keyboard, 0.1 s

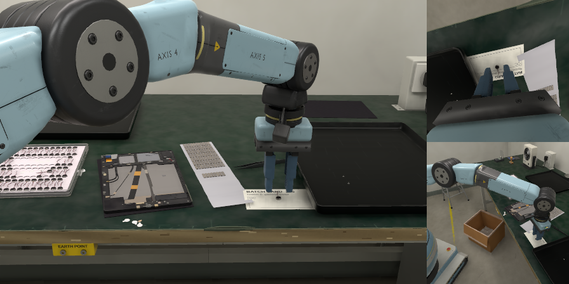R 127 404 786, 0 100 -1, -100 0 0, 26. Camera 436, 1 38 92, 100 -2 0

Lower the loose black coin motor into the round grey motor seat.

> d1 f5 x8
